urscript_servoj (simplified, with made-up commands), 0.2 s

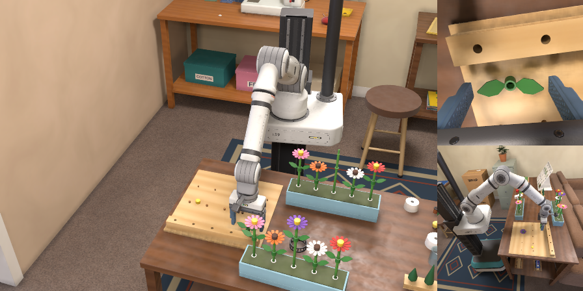R joints 8 50 84 0 46 3, 675 -89 42, -1 0 -100, -19 -98 0, 87. Torso joints 521. Base. Camera 1943 80 1279, -80 -16 -58, -18 98 -3
servoj([0.1442, 0.8783, 1.4670, 0.0021, 0.8041, 0.0458])
rq_move(53)
set_torso([0.521])
set_base([0.000, 0.000, 0.0000])

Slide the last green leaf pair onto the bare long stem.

servoj([0.1441, 0.8597, 1.4642, 0.0020, 0.8258, 0.0417])
set_base([0.000, 0.000, -0.0004])
